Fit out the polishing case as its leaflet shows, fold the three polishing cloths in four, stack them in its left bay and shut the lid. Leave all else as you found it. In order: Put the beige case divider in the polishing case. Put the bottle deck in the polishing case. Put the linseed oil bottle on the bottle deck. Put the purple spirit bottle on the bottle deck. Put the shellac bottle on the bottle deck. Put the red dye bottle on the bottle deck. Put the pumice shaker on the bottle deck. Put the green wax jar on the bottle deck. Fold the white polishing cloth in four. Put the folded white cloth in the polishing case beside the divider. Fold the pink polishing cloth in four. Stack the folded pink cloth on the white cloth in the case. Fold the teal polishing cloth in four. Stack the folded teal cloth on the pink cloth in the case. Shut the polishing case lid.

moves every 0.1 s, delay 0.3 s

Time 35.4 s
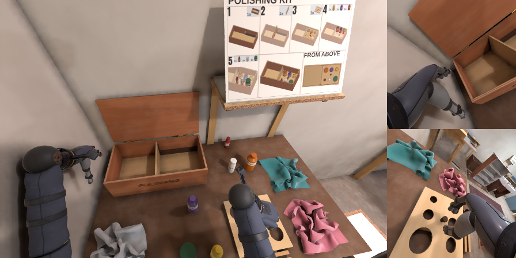C544 R561661300500600500600500490040t515519624i523574625m506574625r490540566l478538559e550633225 L405632336500600500516500401096t515512623i521394624m504394625r487393622l472396602e421629249 E490544

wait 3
R501503500t500504500i500499500m500498500
R501506500t501519496i499492499m500491498r500500498l501501499e506500500
R500509500t500505500i500498500m500498500r500500501l500501500e509500500
R500511500t501518495i499490498m500491497r500500499l500501499e509500499
R500513500t499491502i501502501m500503501r500500501l500500501e509500499
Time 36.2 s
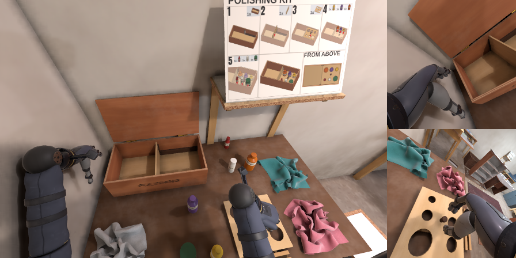C544 R561662299500600500599500488036t515522624i523573625m506573625r490540566l478539559e550633225 L405632336500600500516500401096t515512623i521394624m504394625r487393622l472396602e421629249 E490544

R500513500e509500499
R500511500e509500500
R500509500e509500500
R500507500e506500500
R500505500
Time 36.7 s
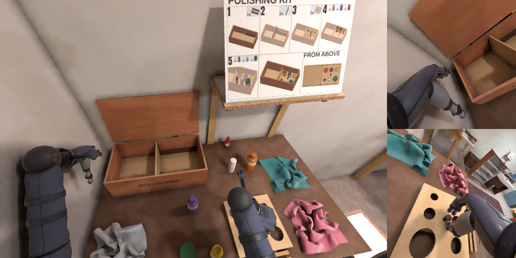C544 R561669299500600500599500488031t515525624i524570625m506570625r490540566l479539559e555633225 L405632336500600500516500401096t515512623i521394624m504394625r487393622l472396602e421629249 E490544

hold
hold
hold
Rt501506500i500494500m500495500
hold
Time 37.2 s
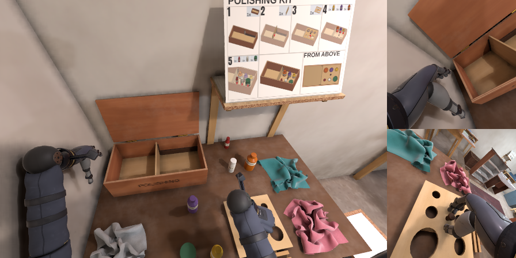C544 R561671300500600500599500488034t514522624i524571626m506571625r490540566l479539560e556633225 L405632336500600500516500401096t515512623i521394624m504394625r487393622l472396602e421629248 E490544

Rt500506500i500494500m500495500
Rt500505500i500494500m500495500
Rt500504500i500494500m500495500
Rt500504500i500494500m500495500
Rt500505500i500494500m500495500
Rt500505500i500493500m500495500
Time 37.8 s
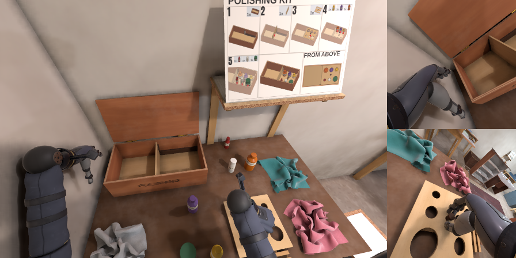C544 R561671299500600500599500488018t515530625i524563626m506564625r490540566l479539560e556633225 L405632336500600500516500401096t515512623i521394624m504394625r487393622l472396602e421629248 E490544

Rt500505500i500498499m500495500
Rt500500499i499499499m500495500
Rt500500499m500495500
Rt501511497i498492498m500497498
Rt503529489i497485495m499491494r500500497l500500498
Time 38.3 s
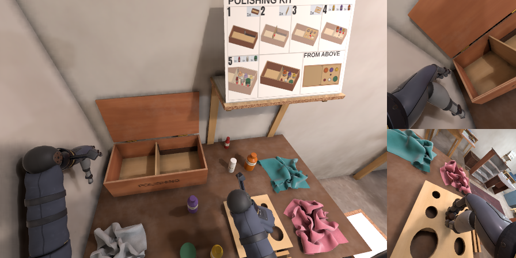C544 R561671300500600500599500488008t515534625i525557626m506556626r490540566l479539560e556633225 L405632336500600500516500401096t515512623i521394624m504394625r487393622l472396602e421629249 E490544

Rt504537483i496482492m499487491l501500497
Ri496481491r500500497
Ri496479490r500500497l501501497
Ri495477490m500490495r500500497
Rt505534481i492476489m500488494r500500497l500500498
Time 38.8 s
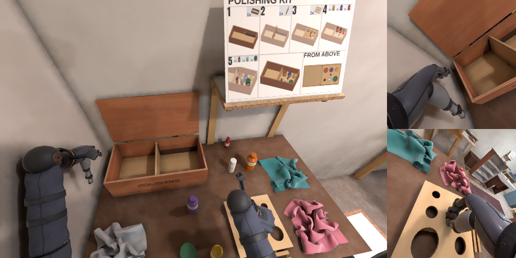C544 R561671300500600500599500488002t514538624i523557626m505553624r490540563l479539557e556633225 L405632336500600500516500401096t515512623i521394624m504394625r487393622l472396602e421629249 E490544

Ri493475488r500500497l500500498
R500498499t507536479i493474487m500487492l500500498
R500492500t506538477m499486491r500501497l500501498
R500484501l500501498e496501502
R499478502500499500500i492472486m499487492e486501502
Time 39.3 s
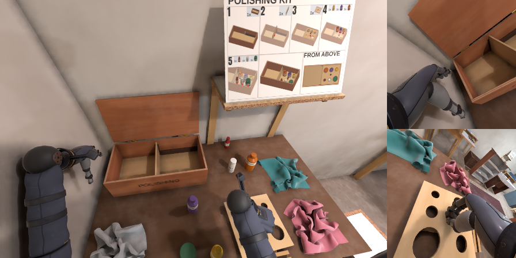C544 R561671299500600500599500488000t515540623i526557626m506551623r490540559l479540554e556633225 L405632336500600500516500401096t515512623i521394624m504394625r487393622l472396602e421629249 E490544

R498477504500496500500t507539476i492470484m500487492r499501499l500501499e483500502
R497480507500493500500i492471485e489501504
R496484509500491500500r500502499e497501506
R496487510500491500500i491470484e501502507
R497488511500491500500e503502508
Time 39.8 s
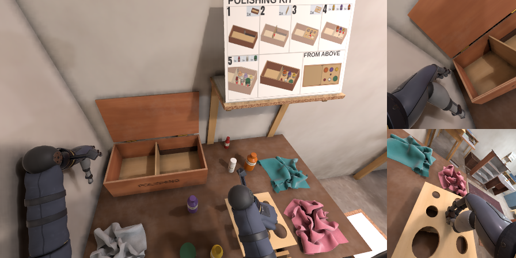C544 R561662301500600500600500492000t515541623i526557626m505550623r490541556l478541551e551634226 L405632336500600500516500401096t515512623i521394624m504394625r487393622l472396602e421629249 E490544

R496488510500491500500e503502508
R495488510500491500500e503501508
R495489510500491500500e503501508
R496489509500491500500e503502508
R497490508500492500500m500488493e502502507
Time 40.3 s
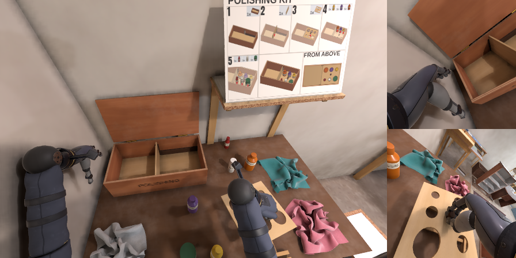C544 R559655306500600500600500509000t515541623i526557626m505550623r490543556l478542551e552634231 L405632336500600500516500401096t515512623i521394624m504394625r487393622l472396602e421629248 E490544

R498492507501494500500
R498494505501496500500
R499496503500497500500t509536478m500487492
hold
R500500500
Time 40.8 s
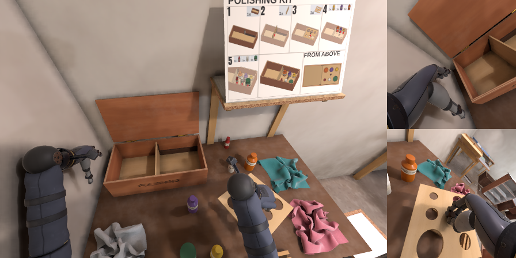C544 R557650310500600500597500523000t513542623i526557626m504548622r490543556l478542551e553635234 L405632336500600500516500401096t515512623i521394624m504394625r487393622l472396602e421629248 E490544

hold
Rt507537477m499487490
hold
hold
R498498501501496500500
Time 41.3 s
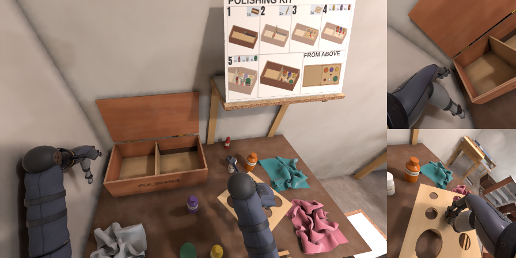C544 R557650311500600500597500525000t515542623i527557626m505548622r490543556l478542551e553635234 L405632336500600500516500401096t515512623i521394624m504394625r487393622l472396602e421629248 E490544

R496496502501492501500
R494494504502487501500
R492493505503483501500
R491492505503482501500t509537478m499487491
R491492506503482501500
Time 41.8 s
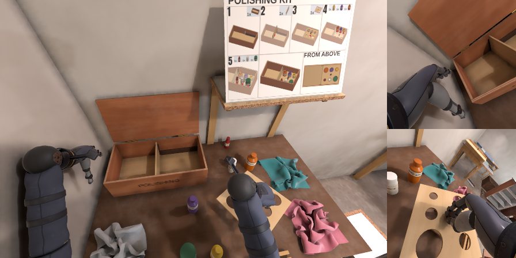C544 R555648312499600501595500533000t515541623i527557626m505547621r490543556l478542551e556635233 L405632336500600500516500401096t515512623i521394624m504394625r487393622l472396602e421629248 E490544

R491493506503481501500
R491493506503481501500
R492492506503481502500e521498499
R492492506503481502500i490469483e528496504
R491493505503482501500e528496505
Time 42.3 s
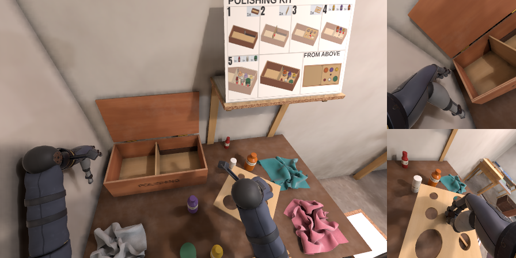C544 R551645315497600506578499563000t515541623i527557626m505547621r490543556l478542551e564634231 L405632336500600500516500401096t515512623i521394624m504394625r487393622l472396602e421629248 E490544

R489494506502482501500e522496505
R486495506501481501500e516497506
R484495506501481501500e514497509
R483496506501481500500
R483497506500481500500
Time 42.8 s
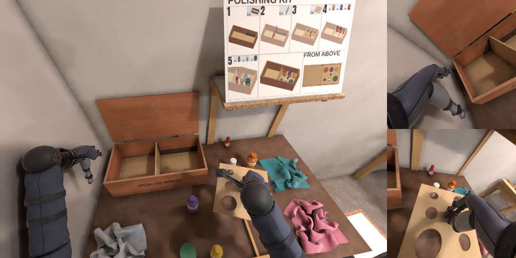C544 R545641318492599508552497585000t515541623i527557626m505547621r490543556l478542551e575632234 L405632336500600500516500401096t515512623i521394624m504394625r487393622l472396602e420629248 E490544

R484497506500481501500
R484496506500481501500
R483497506500481500500
R483497506500481500500
R483497506500482500500
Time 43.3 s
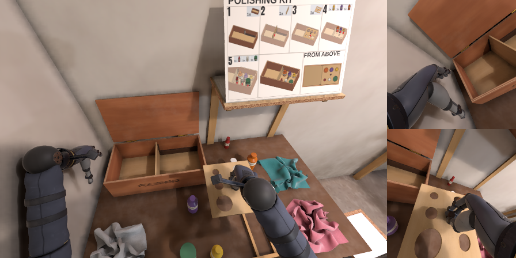C544 R536640322489599505519497598000t515541623i527557626m505547621r490543556l478542551e582631241 L405632336500600500516500401096t515512623i521394624m504394625r487393622l472396602e421629248 E490544

R483496506500482501500
R482497507500481501500t509537478i490468482
R481497508500481500500
R479498510500481500500
R476499512500481501500
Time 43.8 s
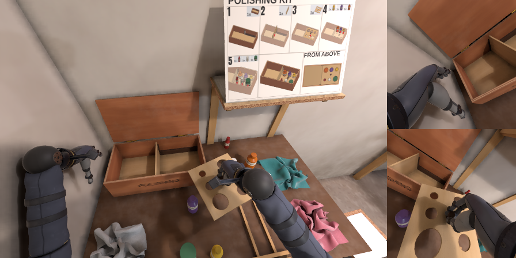C544 R526638325488599501484498599000t515541623i527557626m505547621r490543556l478542551e586630251 L405632336500600500516500401096t515512623i521394624m504394625r487393622l472396602e421629248 E490544

R474499514500482501500
R473499514500482500500
R474499514500481500500
R474499514500481501500
R473499513500481501500
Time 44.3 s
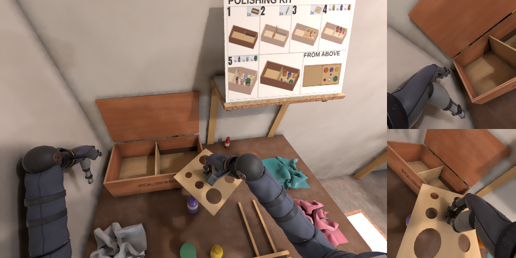C544 R514638331489599496451498587000t516541623i526557626m505547621r490543556l478542551e583628266 L405632336500600500516500401096t515512623i521394624m504394625r487393622l472396602e421629248 E490544

R473500513500481501500
R474500514501481501500
R474499514501482501500
R477499512500484500500t509536479i490467481
R481499510500487500500
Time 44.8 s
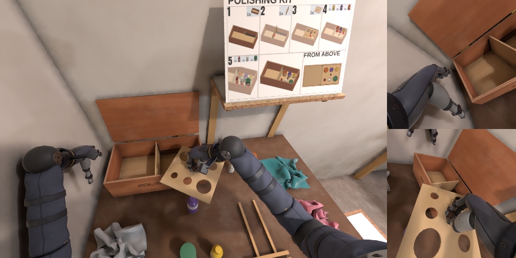C544 R500638338491599492423498564000t516541623i526557626m505547621r490543556l478542551e577624282 L405632336500600500516500401096t515512623i521394624m504394625r487393622l472396602e421629248 E490544

R485499507500490501500
R490499505500493501500
R495499502500496500500
hold
R500500500
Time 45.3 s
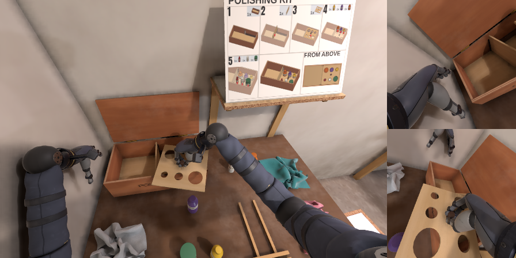C544 R489638343493599490410497543000t516541623i526557626m505546621r490543556l478542551e570620291 L405632336500600500516500401096t515512623i521394624m504394625r487393622l472396602e421629248 E490544

hold
hold
R500500502500499500500
R499501504500498500500
R499501506500496500500
R498502508499495500500
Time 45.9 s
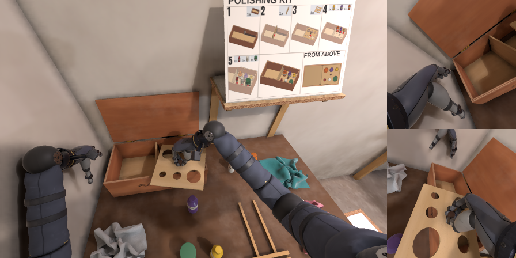C544 R488638344493599490409498540000t516541623i526557626m505546621r490543556l478542551e569619292 L405632336500600500516500401096t515512623i521394624m504394625r487393622l472396602e421629248 E490544

R498502509499495500500
R498502509499495500500
R498502509499495500500
R498502508499495501500
R499503509500495500500
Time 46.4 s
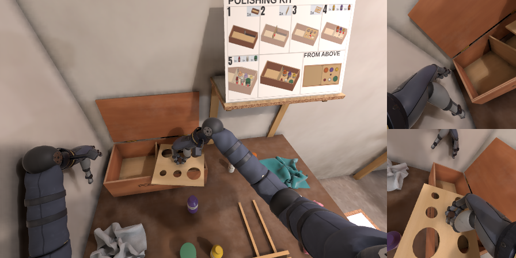C544 R487639348494599488406498533000t516541623i526557626m505546621r490543556l478542551e567617296 L405632336500600500516500401096t515512623i521394624m504394625r487393622l472396602e421629248 E490544

R499503510500495500500
R498503511499495500500
R498502513499496500500
R498502514500496500500
R499502514500497500500
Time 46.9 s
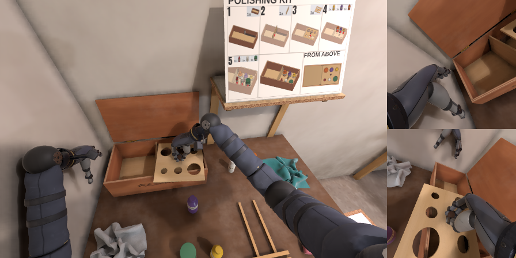C544 R487641353495599486403498524000t516541623i526557626m505546621r490543556l478542551e563614300 L405632336500600500516500401096t515512623i521394624m504394625r487393622l472396602e421629248 E490544

R499501515500498500500
R499501514
R499501513500499500500
R500501511
R500500508501499500500
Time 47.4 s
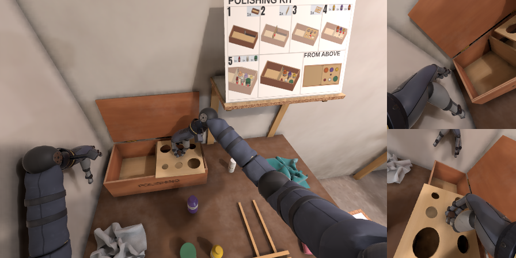C544 R486642361496599485402499518000t516541623i526557626m505546621r490543556l478542551e558609305 L405632336500600500516500401096t515512623i521394624m504394625r487393622l472396602e421629248 E490544

R500500505
R500499503
hold
hold
hold
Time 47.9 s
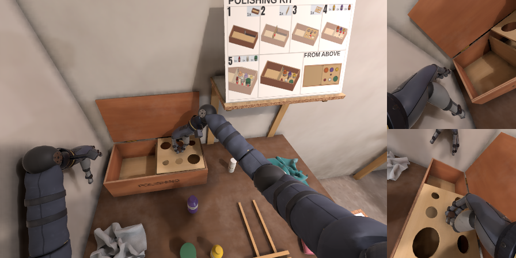C544 R486643365496599486401499517000t516541623i526557626m505546621r490543556l478542551e556606308 L405632336500600500516500401096t515512623i521394624m504394625r487393622l472396602e421629248 E490544

hold
R500500500
R500500500499499500500
R500500500
R500501500
R500501499499499500500
R500501499
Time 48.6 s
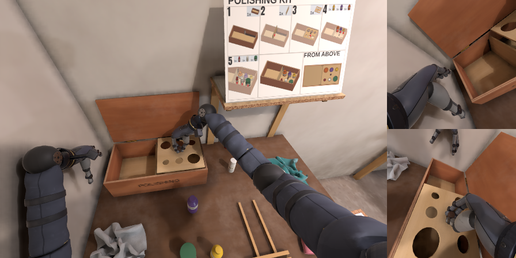C544 R486643366496599485401499516000t516541623i526557626m505546621r490543556l478542551e556606308 L405632336500600500516500401096t515512623i521394624m504394625r487393622l472396602e421629248 E490544

R500501500
R500502500t508536480
R500503500
R500503500
R500503500
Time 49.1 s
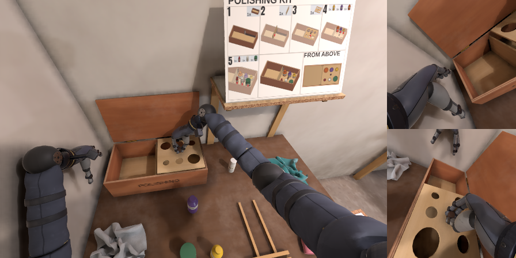C544 R486644365497599484401499515000t516541623i526557626m505546621r490543556l478542551e555606308 L405632336500600500516500401096t515512623i521394624m504394625r487393622l472396602e421629248 E490544

R500503500
R500503500
R500503500
R500503500
R499503500t508537479m499491493
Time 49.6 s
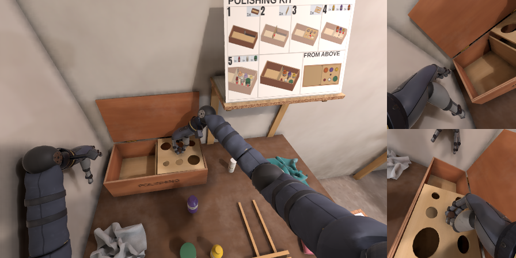C544 R485645365497599484401499515000t516540624i526557626m505545620r490543556l478542551e555606308 L405632336500600500516500401096t515512623i521394624m504394625r487393622l472396602e421629249 E490544

R499503500
R500503501
R500502501m499493495
R500502501
hold
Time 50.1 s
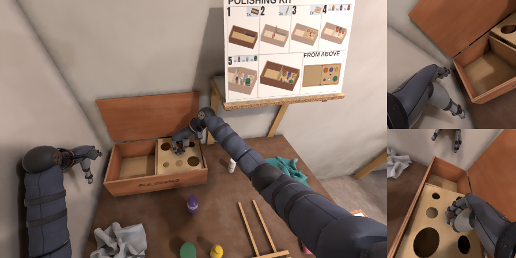C544 R485647365497599484401499515000t516540624i526557626m505544619r490543556l478542551e555607308 L405632336500600500516500401096t515512623i521394624m504394625r487393622l472396602e421629249 E490544

R500501501
hold
Rm499494497
hold
hold
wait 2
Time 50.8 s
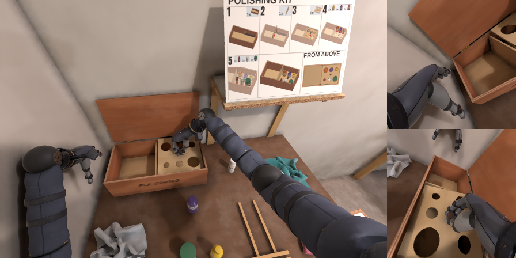C544 R485648365496599484401499515000t517540624i526557626m506544619r490543556l478542551e555607307 L405632336500600500516500401096t515512623i521394624m504394625r487393622l472396602e421629249 E490544

R500500500500500500500
R500500500500499500500
R500500500499499500500
Rt507537479m499495497
hold
R500501499500499500500
Rm499496498
R500501499
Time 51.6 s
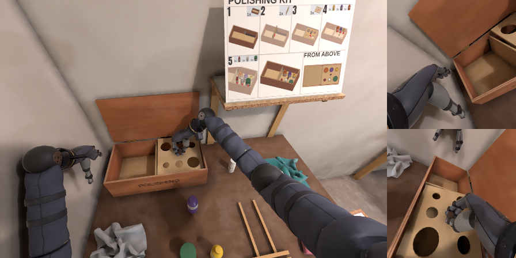C544 R485648365496599484401499513000t517540624i526557626m506544619r490543556l478542551e555607308 L405632336500600500516500401096t515512623i521394624m504394625r487393622l472396602e421629249 E490544

R500502500
hold
Rt506537479m499497499
R500500499
hold
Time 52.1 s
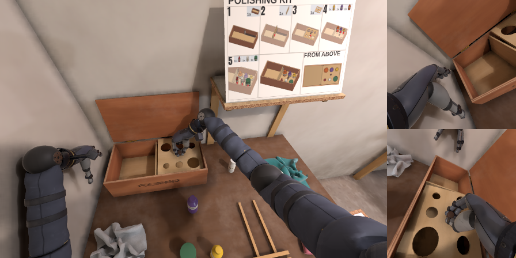C544 R485649365497599484401499512000t517540624i526557626m506543619r490543556l478542551e554607308 L405632336500600500516500401096t515512623i521394624m504394625r487393622l472396602e421629248 E490544

Rm500495496
hold
hold
Rm500496498
R500500501499500499500
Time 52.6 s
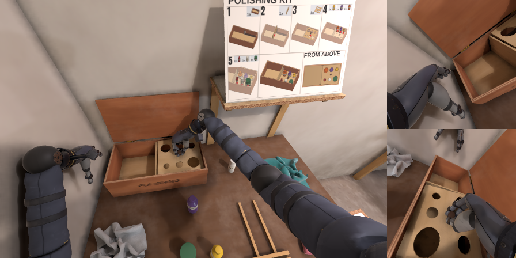C544 R485649365497599484401499513000t516540623i526557626m505544619r490543556l478542551e554607307 L405632336500600500516500401096t515512623i521394624m504394625r487393622l472396602e421629248 E490544

R500501501m499498499
R500502500498501499500
R501503500
R501502501499500499500m500496498
R500503501499500499500t508535481m500492495
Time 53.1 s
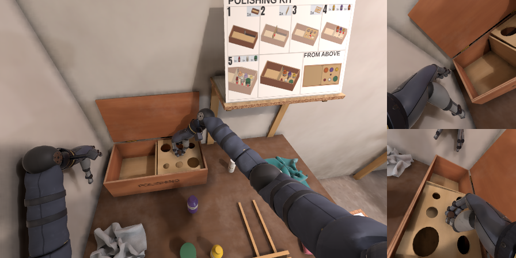C544 R485650365498598482401500513000t516541623i526557626m505544619r490543556l478542551e553606308 L405632336500600500516500401096t515512623i521394624m504394625r487393622l472396602e421629249 E490544

R500504501498500500500
R500505501
R500505501
R500505500
R500505500t507536480
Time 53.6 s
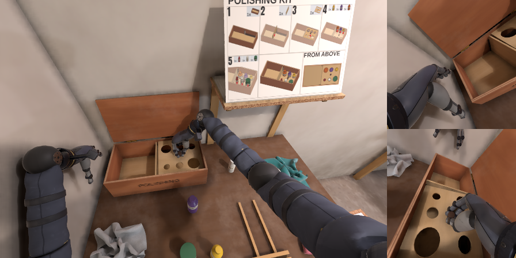C544 R486652365498598480401501513000t516540624i526557626m505543619r490543556l478542551e552605308 L405632336500600500516500401096t515512623i521394624m504394625r487393622l472396602e421629248 E490544

R499505500499500499500
R499505500
R500504500
R500504500
R500504500
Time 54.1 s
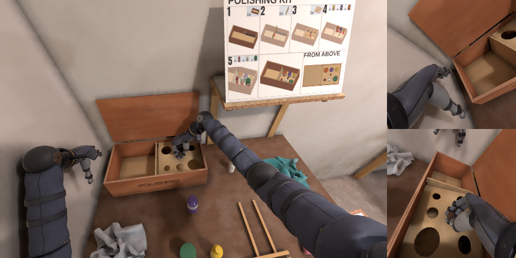C544 R485655365499598479401502513000t516540624i526556626m505542619r490543556l478542551e551605308 L405632336500600500516500401096t515512623i521394624m504394625r487393622l472396602e421629248 E490544

R500504500
R500503500
hold
hold
R500500500
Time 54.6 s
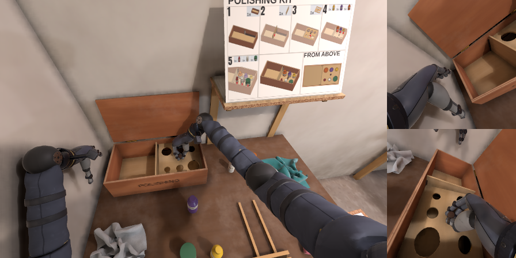C544 R485657365499598479401502513000t516540624i526557626m505542619r490543556l478542551e550606308 L405632336500600500516500401096t515512623i521394624m504394625r487393622l472396602e421629249 E490544

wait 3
R500501500t506536479m499493494
R500502500
R500504500
R500505499
R500505499
R500505500
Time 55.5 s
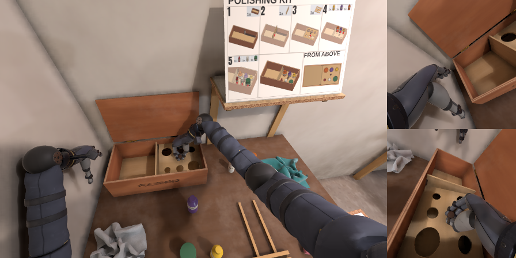C544 R485658365499598479401502513000t516540624i526557626m505542618r490543556l478542551e550606308 L405632336500600500516500401096t515512623i521394624m504394625r487393622l472396602e421629249 E490544

R500505500
R500505500
R500505500
R500505500
R500505500
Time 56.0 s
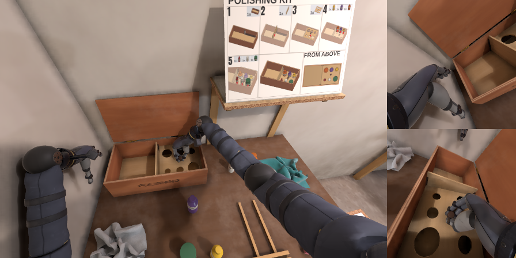C544 R485661365499598479401502513000t516540624i526557626m505542618r490543556l478542551e549606308 L405632336500600500516500401096t515512623i521394624m504394625r487393622l472396602e421629248 E490544

R500505500
R500505500t505535480
R501504500
R501504500
hold
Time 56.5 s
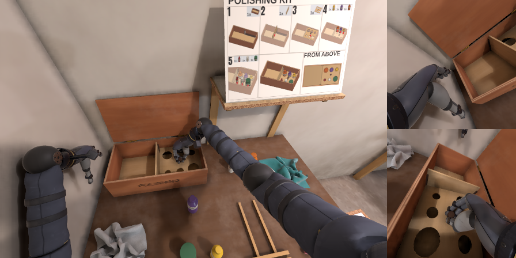C544 R485663365500598479401503513000t517541623i526557626m505543619r490543556l478542551e548606308 L405632336500600500516500401096t515512623i521394624m504394625r487393622l472396602e421629249 E490544

hold
R500502500
hold
Ri490468482m499491494
hold
hold
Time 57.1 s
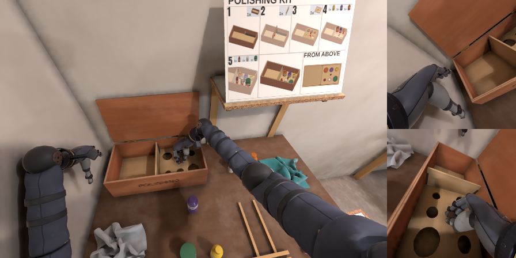C544 R485665365500598478401503513000t516541623i526556626m505543619r490543556l478542551e547605308 L405632336500600500516500401096t515512623i521394624m504394625r487393622l472396602e421629249 E490544

R501503499
R501504500
Rm499490493
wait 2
R500503500500500500500t503527487i492475488m499492494
Rt501510497i497491497m500497498
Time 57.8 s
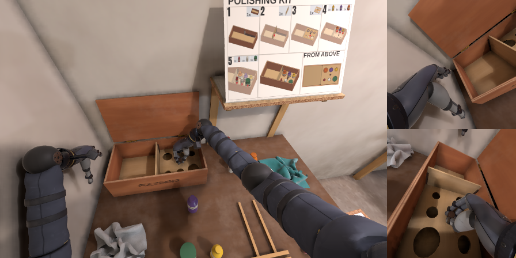C544 R485665365499598478401502513000t516541623i526556626m505543619r490543556l478542551e547605308 L405632336500600500516500401096t515512623i521394624m504394625r487393622l472396602e421629249 E490544

Rt500499500i500501500m500501500
Rt500498500i500502500m500502500
Rt499497500i499502500m500503500
Rt499495500i499503500m500504500
R500503499t498485501i498511500m500519504r500498504l501498502
Rt498477501i498517499m500528505l500498505
